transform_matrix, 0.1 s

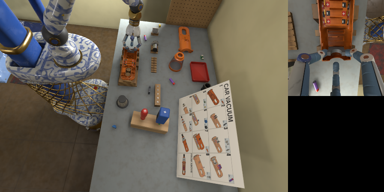R 419 138 853, -7 -21 -98, -86 50 -4, 41, tips 0 -31 147, 27 17 147, -19 11 144. Base. Camera 471 -567 1582, 6 44 -90, 100 5 8
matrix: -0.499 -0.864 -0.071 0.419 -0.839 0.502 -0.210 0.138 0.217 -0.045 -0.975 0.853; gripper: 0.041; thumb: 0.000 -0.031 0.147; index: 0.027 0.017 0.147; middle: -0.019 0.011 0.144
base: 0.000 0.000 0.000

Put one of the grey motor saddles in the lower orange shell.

matrix: -0.497 -0.865 -0.065 0.421 -0.843 0.499 -0.201 0.139 0.207 -0.045 -0.977 0.852; gripper: 0.026; thumb: 0.000 -0.024 0.145; index: 0.021 0.007 0.144
